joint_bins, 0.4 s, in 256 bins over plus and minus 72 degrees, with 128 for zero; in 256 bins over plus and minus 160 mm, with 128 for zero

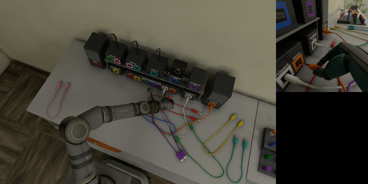R joints 135 -52 118 110 -12 1 130, 589 -141 36, 72 1 -70, 1 -100 -1, 2, tips 13 28 105, 13 48 106, 5 38 53. Torso joints 496. Base. Camera 157 -150 1000, 39 17 -91, 37 -93 -1

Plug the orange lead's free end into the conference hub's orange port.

130 127 129 125 128 129 128 0 128 128 128 128 128 128 128 128 128 128 128 128 128
